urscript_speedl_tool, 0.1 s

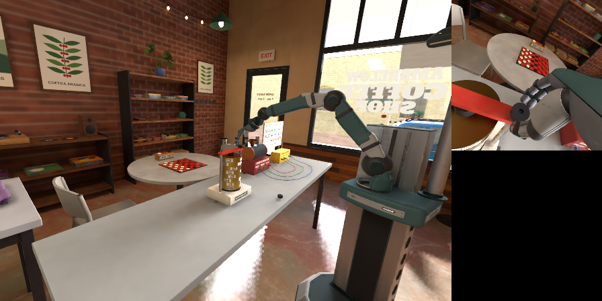R 102 241 1223, -19 97 -15, -61 0 79, 37, tips 15 21 125, 21 73 126, 5 73 125. Base. Camera 550, 1 22 97, 100 -4 0

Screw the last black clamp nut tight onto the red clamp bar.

speedl(in_tool([0.020, -0.010, -0.120, 0.14, -0.30, -0.38]), a=5)
rq_move(143)
set_thumb([0.000, 0.000, 0.000])
set_index([0.000, 0.000, 0.000])
set_middle([0.000, 0.000, 0.000])
set_base([0.000, 0.000, 0.00])
